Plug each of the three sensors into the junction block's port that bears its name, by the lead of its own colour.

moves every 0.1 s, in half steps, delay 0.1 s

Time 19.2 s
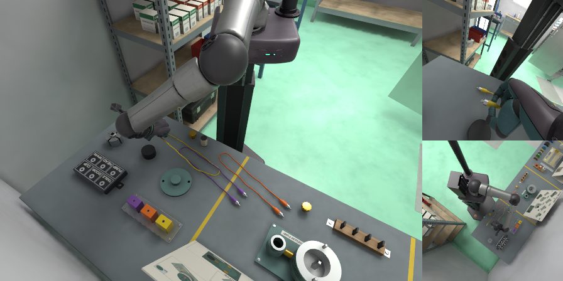C551 R450670394484598514565500576001t517535606i519556608m507545562r490543555l478542550e507562354

R549448389458530459500t503522485i505479484
R541448388458530461500t503522486
R535448388456530463500
R533450388454532463500
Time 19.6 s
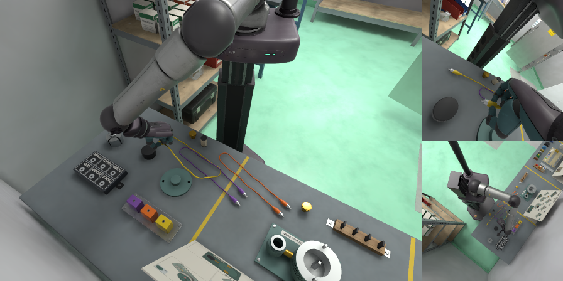C551 R460661375508599492577499563001t517535606i519556607m507545563r490544556l478542551e499548357

R531450388452532465500
R531450386450532469500
R531452384450530471500
R531456382448530473500
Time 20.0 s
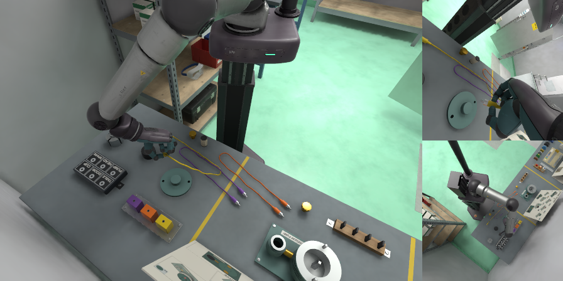C551 R466653355523591464587497549001t517535606i519556608m507545563r490544556l478542551e491541362

R522470379447530475500
R510486374445532479500
R494516375447530481500
R477550380449530483500
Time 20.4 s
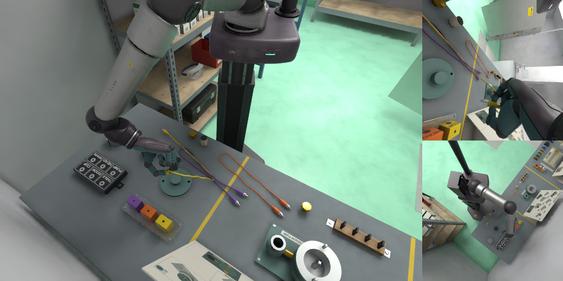C551 R471646333526572436594496534001t517535606i519556608m507545563r490544556l478542551e484539367

R470576402457526487500
R472592428467520490500
R481588457478512495500
R490574475
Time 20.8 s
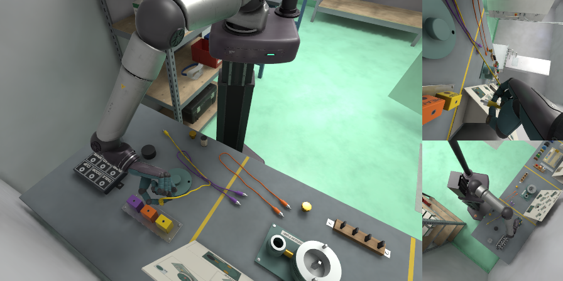C551 R466655315521551417598495522001t517535606i519556608m507545563r490544556l478542551e475556370

R495552488
Rt503520487i504480485
Rt503516491i504483489m500500499r500500499l500500499
Rt502512494i503487492m500501498
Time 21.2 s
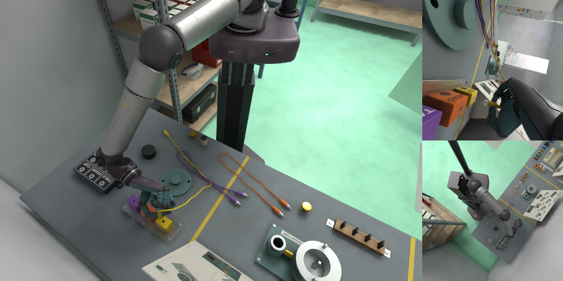C551 R465665311520547414598495519001t517535606i519556608m507545563r490544556l478542551e473569373

Rt502509495i502489494m500500499
hold
R502500502498502500500t501510495
R504504502492502500500
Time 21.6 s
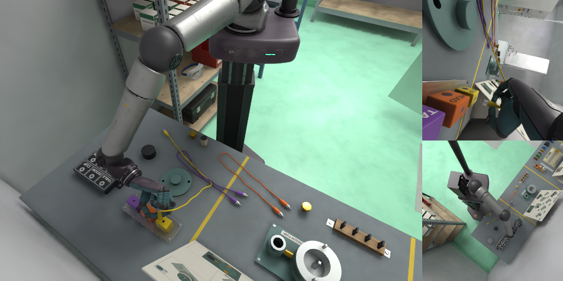C551 R465665311519547414598495519002t517534606i520556608m507545561r490543555l478542550e473569373

R506510502484500497500
R506514502482500497500
R504514502484500497500
R502512502
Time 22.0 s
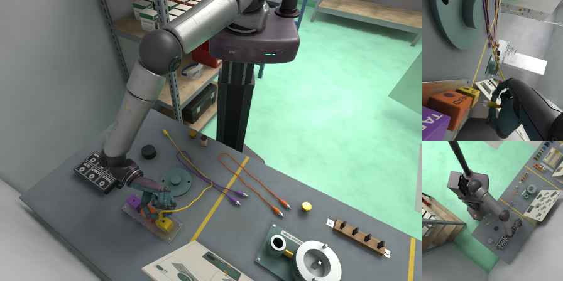C551 R465667311520541411598495519002t517534606i521556608m507545562r490543555l478542550e472572374

R502510502
R502510502
R500508502
R500510502
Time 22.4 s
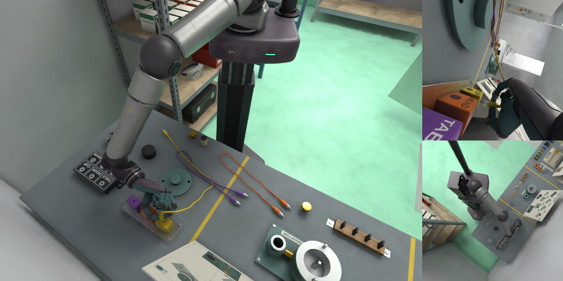C551 R465669311520537409598495519001t516534606i521556608m507545562r490543555l478542550e472576376

R500512502t504512493i501487492m500500501r500500501l501500501
Rt504515492i501485490
Rt505517490i503483489
Rt505519488i504481487
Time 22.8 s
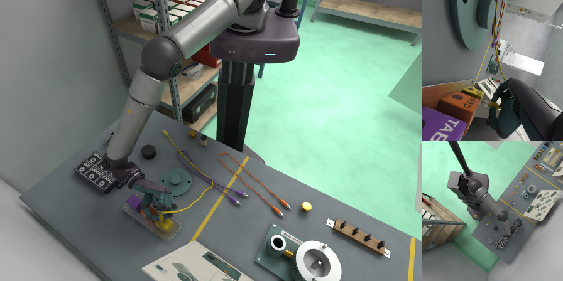C551 R465669311520537409598495519001t515535606i519556607m507545562r490543556l478542551e472577376

Rt506521486i505480485
Rt506522486i505479484
hold
R502504504
R502498504
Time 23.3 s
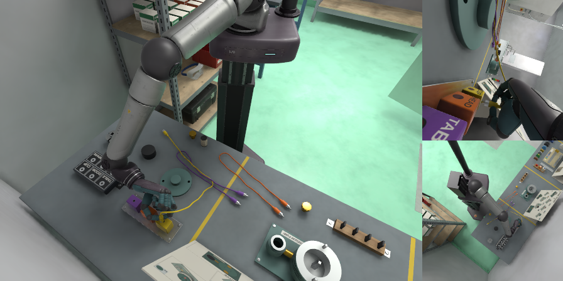C551 R465669311520537409598495519001t515535606i519556607m507545562r490543556l478542551e472577376

R502492502
R502486502498500500500
R502484502
R502486502t504518489i504482488
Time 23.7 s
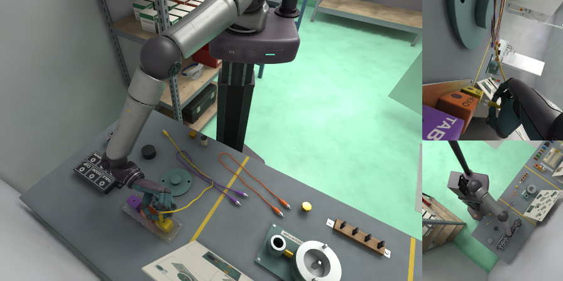C551 R465668311520537409598495519001t517535606i519556607m507545562r490543556l478542551e472576376

Rt504514492i503486491m500500499r499501498l500501499
Rt503510495i502490494
Rr500500499
Rl500499500
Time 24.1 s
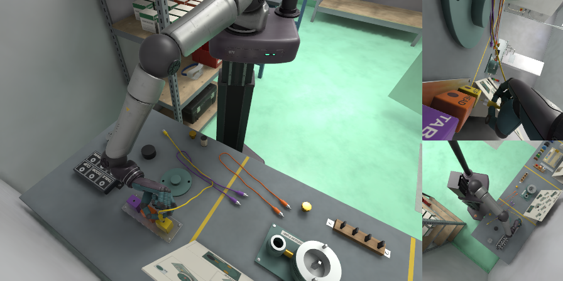C551 R465667311520537409598495519001t518534606i519556608m507545562r489544555l478543550e472574375

hold
R504502502500500504500
R504504504500500506500
R504506504
R502508502
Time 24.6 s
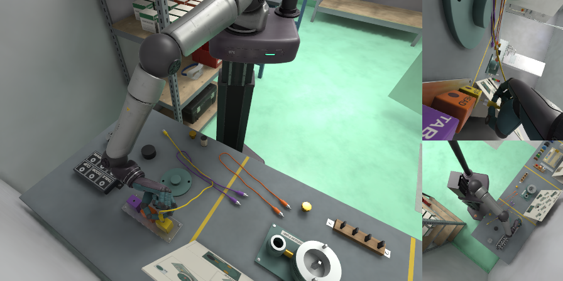C551 R465668311519537409598497519002t518534606i519556608m507545562r490543555l477542550e472574375

R502508502
R500508502
R500508502
R500510502
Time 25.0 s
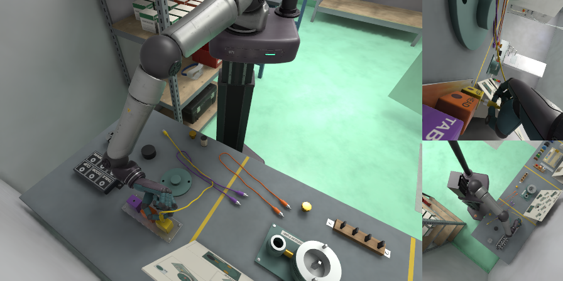C551 R465669311519537409598497519002t518534606i519556608m507545562r490543555l477542550e472575375

Rt502512493i503487492m500500501r500500501l501500501
Rt502515492i503485491
Rt502517491i504483489
Rt503519489i505481487
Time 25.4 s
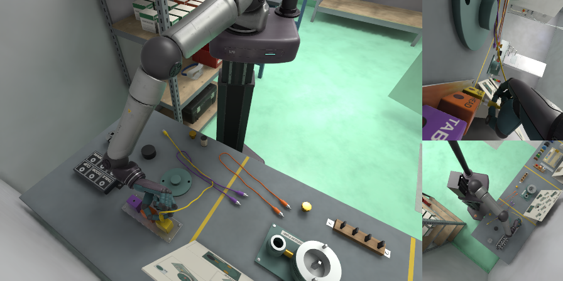C551 R465670311519537409598497519001t518535606i519556607m507545562r490543556l478542551e472576375

Rt503521487i505479485
R500504502t504522486i505479484
R500506502i505478484
R500510502
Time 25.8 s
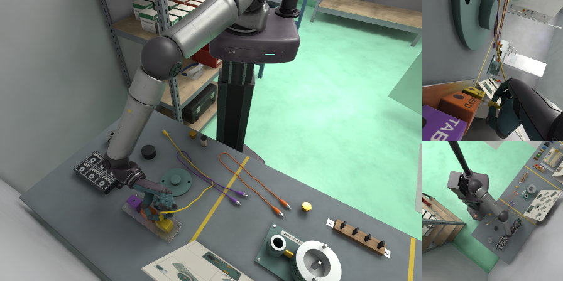C551 R465670311519537409598497519001t517535605i519557607m507545562r490543556l478542551e472576375

R500514502
R498518502
R498520502
R498522504
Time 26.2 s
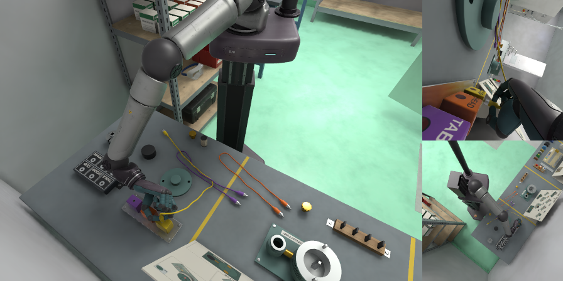C551 R465670310519536409598497519001t517535605i519557608m507545562r490543556l478542551e472577376

R498524504
R496522502500502502500
R496526504
R494528502
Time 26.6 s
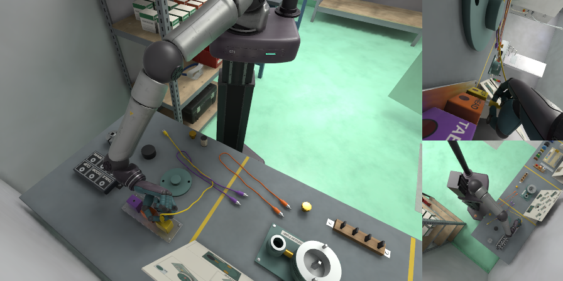C551 R465672311519536409598497519000t516536605i518557608m507545562r490543556l478542551e472579376

R500500500500500500500
R500496502
hold
hold
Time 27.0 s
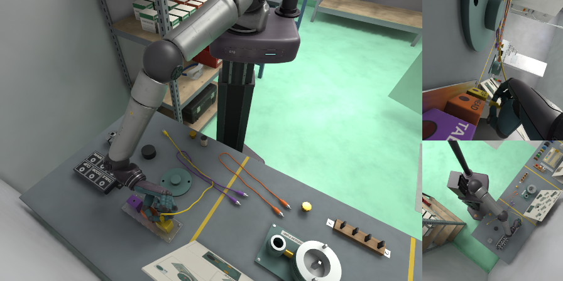C551 R465672311518537409598497519000t516536605i519557608m507545562r490543556l478542551e472579376

hold
hold
R498498504500500502500
R500494504t504521486
hold
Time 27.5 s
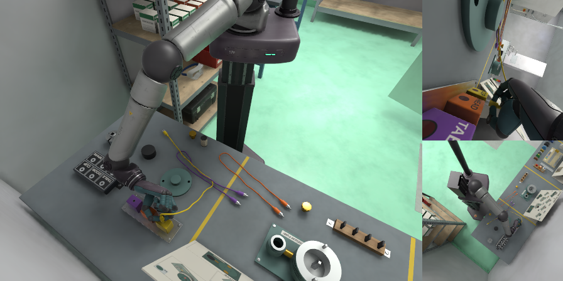C551 R465672311518537409598498519000t517536605i519557608m507545562r490543556l478542551e472578376

hold
R500496502500500500500
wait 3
R500498502t501512494i502487493
Rt499500500i500499500
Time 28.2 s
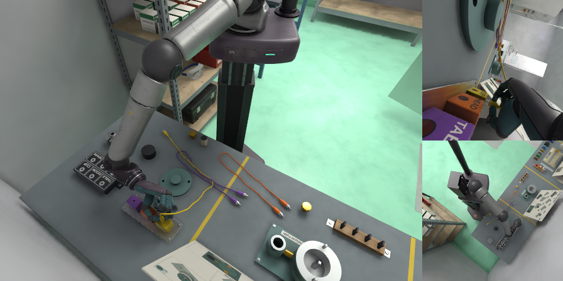C551 R465672311518537409598498519000t517536605i519557608m507545562r490543556l478542551e472578376

R498500506t500498500i499502500
R498502508t500495501i498503499
R497502512t500493501i499507498m500499503r500499502l500499501
R499500516t501495500i499506498m500499506r500498505l501497503
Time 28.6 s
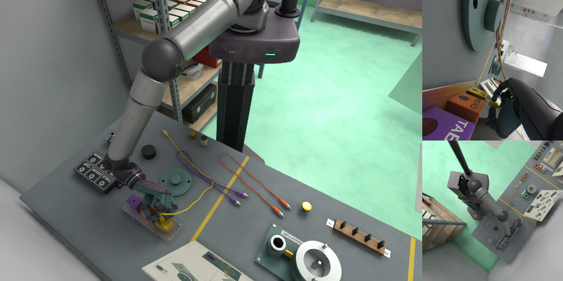C551 R465672311518537409598498519006t516532606i519561609m507545563r490543556l478542551e472578376

Rt501498500i498504499r500499504l500499504
R501498508i499500500m500500506r500497504l500499503
Rm500500506r500498504l500501504
Rm500499505l501499504
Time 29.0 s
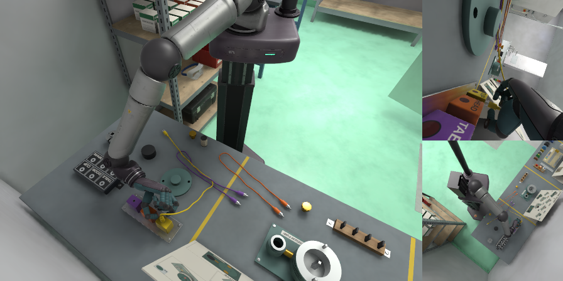C551 R464672313518537409598498519011t517529606i518566607m507544570r490540561l478540555e472577376

Rl501499504
Rr500500502
R501498508
R501496520r500500502
R498488530r500501501
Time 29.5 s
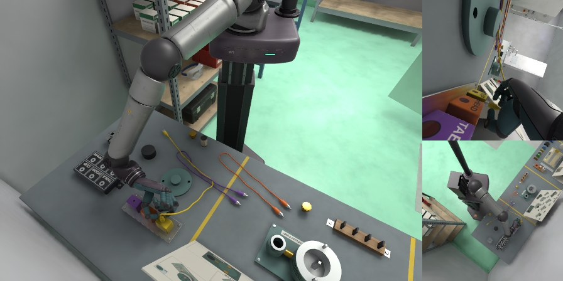C551 R464672313518537409598498519010t517529606i518565607m507543574r490540565l479539559e472577376

R496472538
R496454536
R496438530
R501428522506508500500
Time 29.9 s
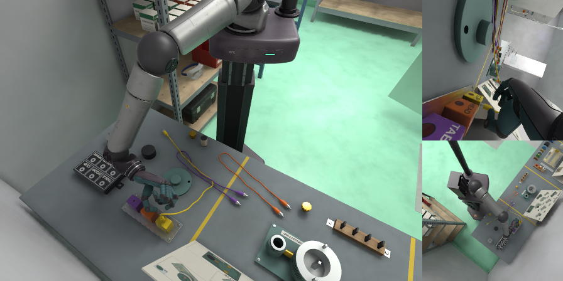C551 R464668318518537409598498519010t517529606i518565607m507543574r490540566l479539559e470572376

R511422515518522501500
R521424511530534502500
R533430512538544502500
R541440515540548500500
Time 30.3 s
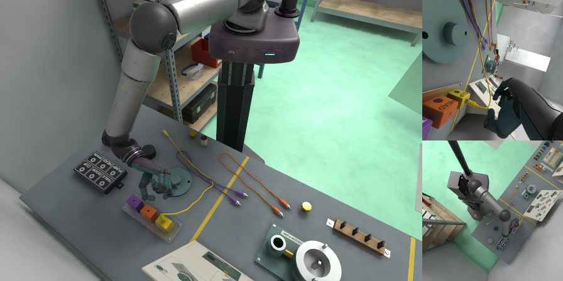C551 R464656321509544411600497509010t517529606i518565607m507543574r490540566l479539559e472554373

R547450519542550497500
R551460519541548493500
R551466521541548491500
R553470521539548486500
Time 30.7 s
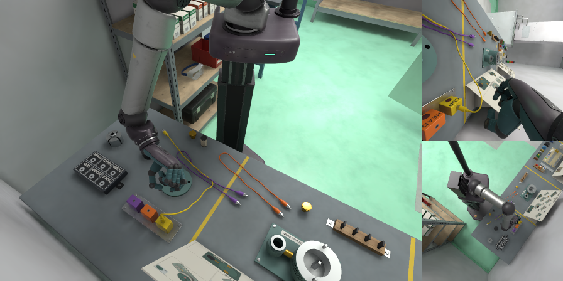C551 R470648324486564424598498480010t517529606i518565607m507543574r490540566l479539559e483532369

R553474521539550484500
R553480521537550482500
R553484521537550480500
R553488521536550476500
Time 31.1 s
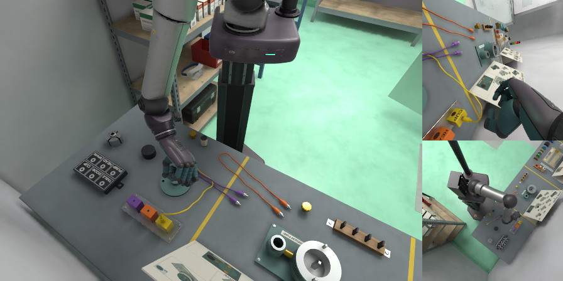C551 R478645328474580447588498453010t517529606i518565607m507543574r490540566l479539559e494519369

R553492521534550474500
R553496521530550472500
R551500523528550470500
R553502523526548468500
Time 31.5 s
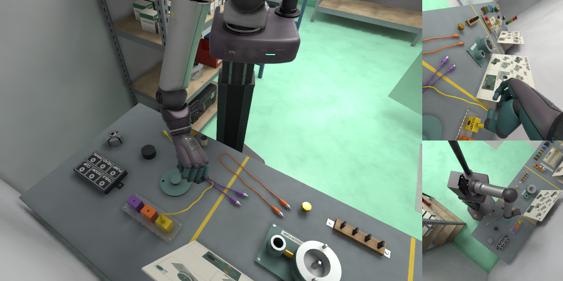C551 R487644332474592472571498429010t517529606i518565607m507543574r490540566l479539559e501511371

R551506523524548465500
R551510523522548465500
R549514525520550463500
R551520525516550461500
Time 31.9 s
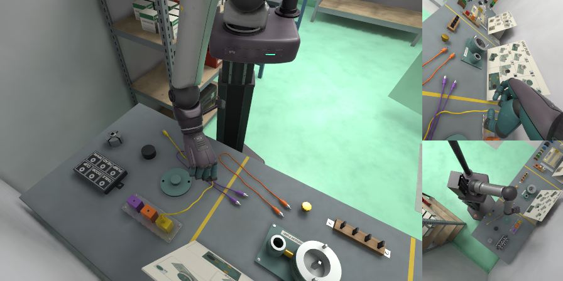C551 R496645337487599491548499412010t517529606i518565607m507543574r490540566l479539559e503508372

R551526525512550461500
R551532525510548461500
R550536527506548460500
R550544527505550458500
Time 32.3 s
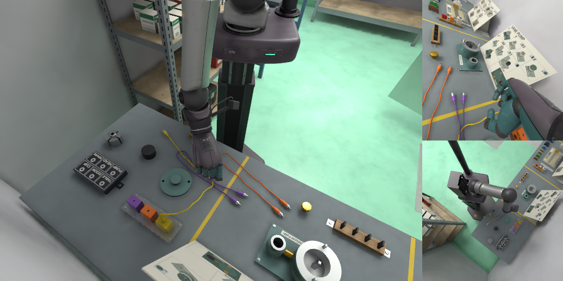C551 R505649341509600501520499402010t517529606i518565607m507543574r490540566l479539559e499511372

R550552527501550458500
R550566527499550458500
R553582525495550458500
R547596521494544464500
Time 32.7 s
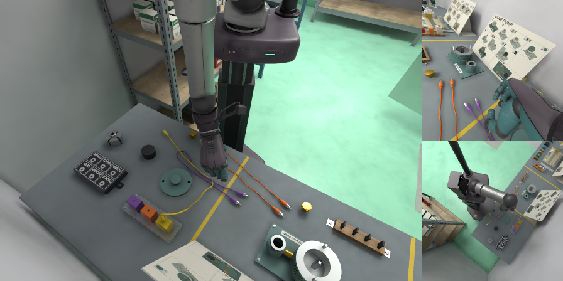C551 R515657345532595497492500400010t517529606i518565607m507543574r490540566l479539559e492523368

R541606515494534474500
R532600508495520484500
R522586503497510492500
R512560501
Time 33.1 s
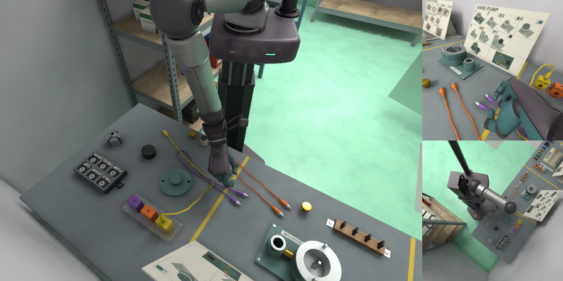C551 R522674347547587486470500404010t517529606i518565607m507543574r490540566l479539559e485547364

hold
R502512502
hold
hold
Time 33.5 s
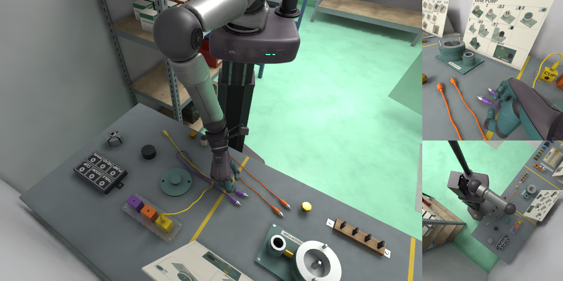C551 R524682347548586484469500405010t517529606i518565607m507543574r490540566l479539559e485556364

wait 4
R498498502
hold
hold
hold
R508504493
R515510483
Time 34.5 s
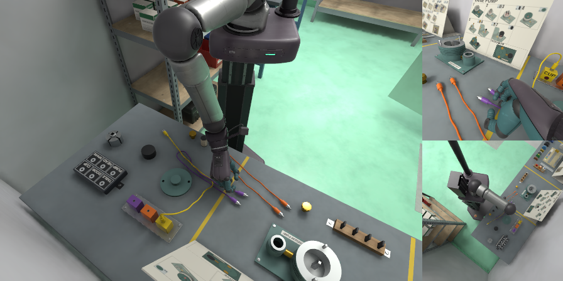C551 R524682347548587484469500405010t517529606i518565607m507543574r490540566l479539559e485556364

R521516477502500500500
R521520477502502500500
R519522485
R513522491
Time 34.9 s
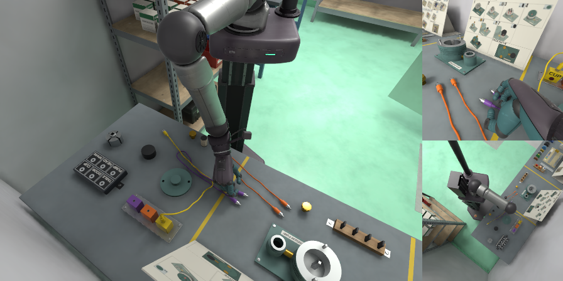C551 R526684344548587485469501405010t517529606i518565607m507543574r490540566l479539559e487557362

R506518500504500498500
R506514506506500496500
R503510508510500495500
R503508508510500495500
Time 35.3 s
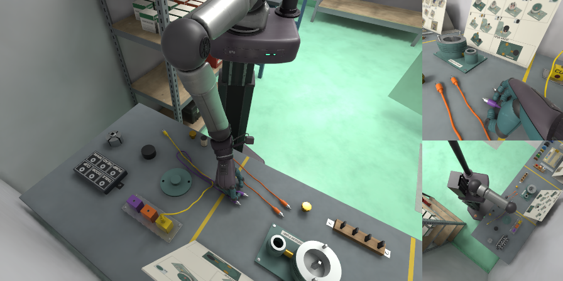C551 R528687343548586486468503405010t517529606i518565607m507543574r490540566l479539559e488560362

R500506502m500501501
R496506494502500500500
R495506490492500503500
R495506490486500507500
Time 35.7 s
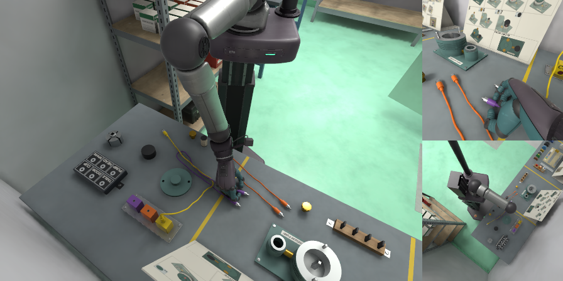C551 R529689343550586490468508405010t517529606i518565607m507544574r490540566l479539559e488560362

R496506494
R498502498492500503500
hold
Rt500505501i500496501
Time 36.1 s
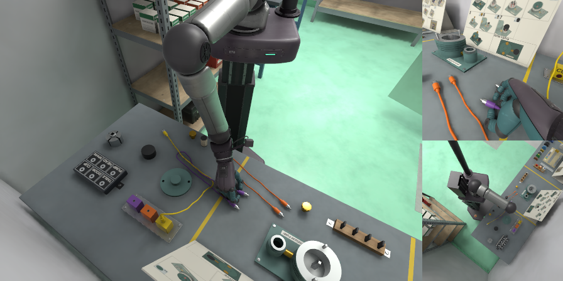C551 R528689342547587485468500405010t518529606i518565607m507544574r490540566l479539559e489563362

Rt500505500
R500502502i501495500
R500502502i501495500
Ri500495500
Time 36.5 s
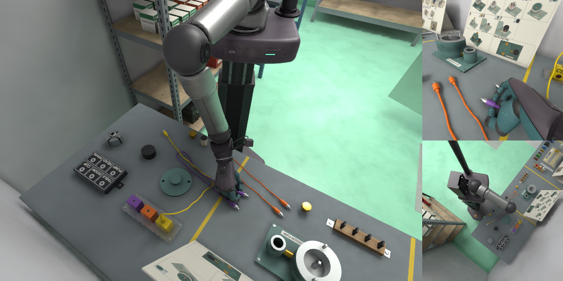C551 R528689341547587484468500405004t518533606i518561608m507544574r490540566l479539559e488563362

Rt500502499i501496498m500500499
Rt501512494i502487493m500500497r500500498l500501498
Rt502521487i504480486r500500497l501500497
Rt503523486i505479486m500500497l501500497
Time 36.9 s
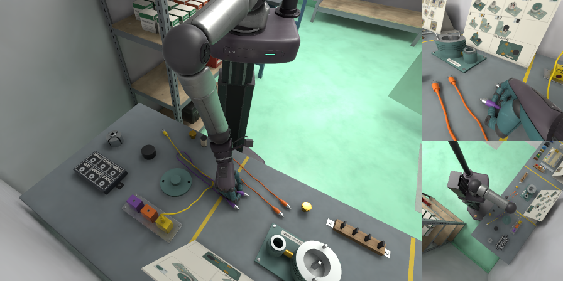C551 R528689341547587484468500405002t518534606i518558607m507544573r490540565l479539559e488563362

Rm500500497r500500497l501500498
Rt503522486m500500497r500500497l500500498
Ri505479485m500500497l500500498
Rm500500497r500500497l500500498
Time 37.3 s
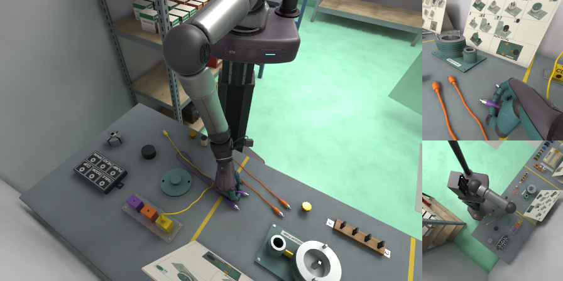C551 R528689342547587484468500405000t518535606i518557607m507544569r490540562l479539556e488563362

hold
Rm500500497r500501497l500501498
R498490502502500502500
R494468502503500508500m500500497l500501498
R484440501505500516500t503520487i505480486m500501498r499501498
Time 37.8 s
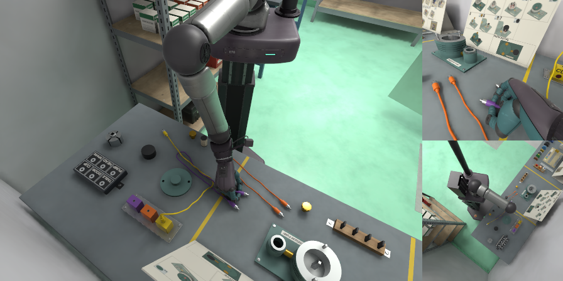C551 R528689342547587484468500405000t518535606i518557608m507544565r491541558l479540553e489563362

R470412500508500525500t502516490i504483489m500501498l500501498
R450396501512498537500t501512493i503487492m500501498r499501498
R430390500515494547500r500501499l500501499
R412396497517488553500t501514492i503485491r500502499
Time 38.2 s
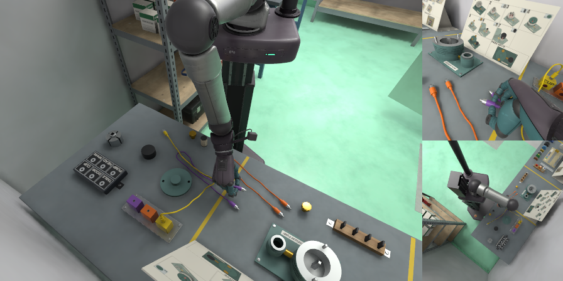C551 R523678342536593488468500405001t518535606i518557608m507545562r490542556l478541551e493547360

R402410494516484557500t502517490i504483489
R396428490514480557500t502519488i504481487m500500501r500501500
R397442484514478557500t503521487i504479485
R395454479512476557500t503522486i505479484
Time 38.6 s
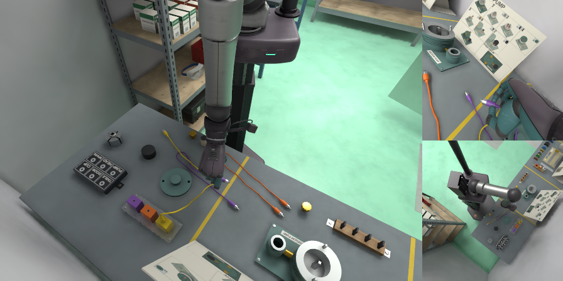C551 R506662341506600498476499403001t517535606i518557608m507545562r490543555l478542550e507524362

R395464475510474559500t503520488i504480486
R395470475506472559500t504522486i505479484
R395474473504472558500t503520487i504480486
R393478475502472558500i505479485e566544474
